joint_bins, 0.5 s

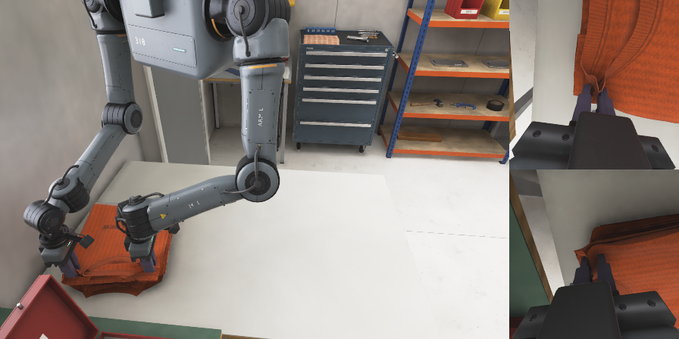R joints 5 -4 -17 71 12 -78 58, 434 -122 90, 0 0 -100, -80 -61 0, 14. L joints 14 15 -55 81 -57 -66 56, 297 45 87, 0 0 -100, -80 -60 0, 14. Torso joints 676. Base. Camera 635 647 869, -67 -46 -58, -56 83 0

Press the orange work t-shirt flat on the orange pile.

127 129 127 133 129 124 128 39 126 127 133 132 121 124 131 38 128 128 128 128
